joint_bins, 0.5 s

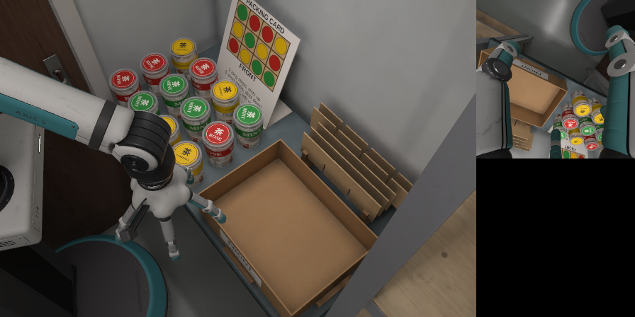R joints 22 2 115 0 63 -112, 457 -163 377, 0 0 -100, 0 100 0, 150, tips 0 -83 149, 95 -31 142, 49 67 148, -49 67 148, -95 -31 142. Torso joints 799. Base. Camera 530 -538 1155, 9 51 -85, 98 -21 -2

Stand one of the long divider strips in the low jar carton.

128 128 128 128 128 128 103 128 163 124 136 125 121 118 113 129 138 113 129 120 125 121 128 128 128 128
